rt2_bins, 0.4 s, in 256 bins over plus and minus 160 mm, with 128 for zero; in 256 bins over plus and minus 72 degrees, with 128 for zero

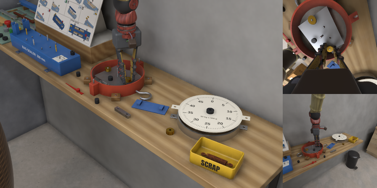R 671 -141 53, 0 0 -100, 80 -60 0, 22. Camera -236 -845 723, 68 48 -55, 58 -82 0

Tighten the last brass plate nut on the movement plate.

0 128 127 128 127 127 44 221
